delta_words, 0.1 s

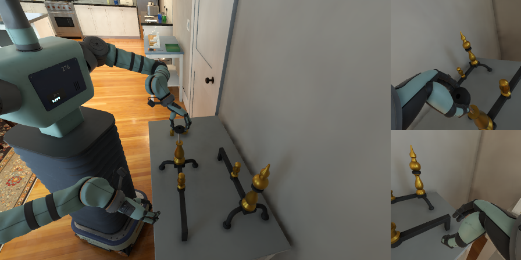R -111 603 289, 46 77 45, 70 0 -72, 44, tips 13 11 105, 18 67 106, 3 68 106. L -36 486 585, 2 97 -26, -99 6 11, 38, tips 12 -13 104, 18 -63 105, 3 -63 105. Base. Camera 1552, 4 64 77, 100 -6 0

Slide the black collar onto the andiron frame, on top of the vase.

R right 0 open 1t500500500i500500500 L down 2 close 15t501482497i500510498m500507498 B500500500
